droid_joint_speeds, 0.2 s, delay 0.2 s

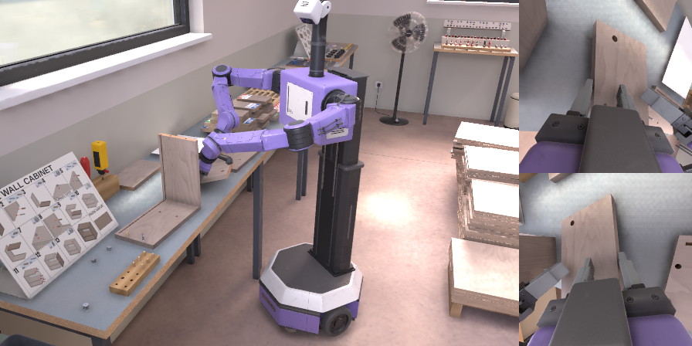R joints 95 48 65 123 -117 -74 153, 507 -135 871, 58 6 -81, -52 -74 -42, 47. L joints 86 25 77 80 -62 -49 32, 581 -26 873, 15 -56 -81, -51 -75 42, 46. Torso joints 738. Base. Camera 1141 1575 1663, -42 -80 -42, -89 46 1

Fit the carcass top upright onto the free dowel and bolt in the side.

[-0.35, -0.21, 0.35, 0.05, 0.18, -0.66, 0.48, 0.53, -0.06, 0.18, 0.10, 0.15, 0.09, -0.20, -0.18, 0.53, -0.005, 0.000, 0.000, 0.00]
